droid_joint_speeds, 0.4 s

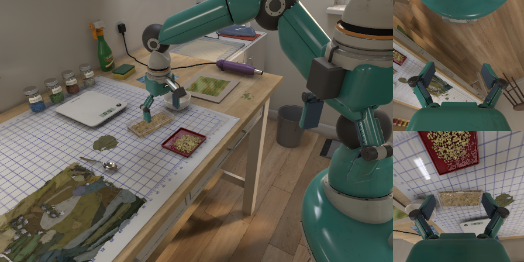R joints 25 28 76 -23 65 41, 497 -489 76, 4 -8 -100, 86 51 0, 96. L joints -53 15 89 -12 92 54, 304 -12 285, 0 0 -100, 0 100 0, 96. Torso joints 529. Camera 523 220 527, -14 -79 -60, -98 21 -4

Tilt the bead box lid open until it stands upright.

[0.08, 0.17, 0.00, 0.00, -0.19, -0.03, 0.49, 0.00, -0.01, 0.01, 0.00, 0.00, 0.00, 0.00, 0.000]
